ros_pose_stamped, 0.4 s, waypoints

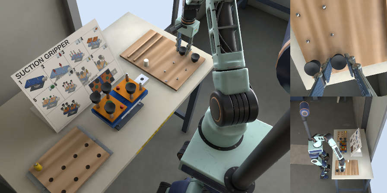R 359 -436 849, 0 0 -100, 99 -14 0, 40. Base. Camera 43 483 1794, 29 -50 -82, -86 -51 0
pose: {position: {x: 0.3585, y: -0.4362, z: 0.8494}, orientation: {x: -0.756, y: -0.654, z: -0.001, w: 0.000}}
gripper: {position: 0.0398}
base: {forward: 0.0000, left: 0.0000, turn_left: 0.000}

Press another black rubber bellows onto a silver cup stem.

pose: {position: {x: 0.3633, y: -0.4204, z: 0.8949}, orientation: {x: -0.754, y: -0.657, z: -0.001, w: -0.003}}
gripper: {position: 0.0306}
base: {forward: -0.0005, left: 0.0003, turn_left: 0.000}
